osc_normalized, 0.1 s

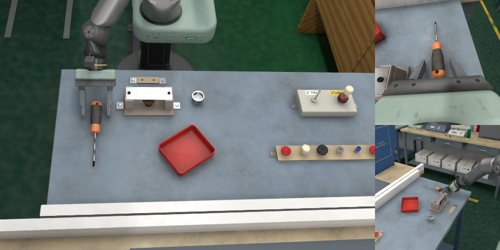R 588 -215 24, 76 -1 -65, -1 -100 0, 62. Base. Camera 1269 -106 1067, -51 13 -85, 7 99 10

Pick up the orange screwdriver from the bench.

[0.010, 0.002, -0.007, 0.000, 0.000, 0.000, -0.12, 0.000, 0.000, 0.000]
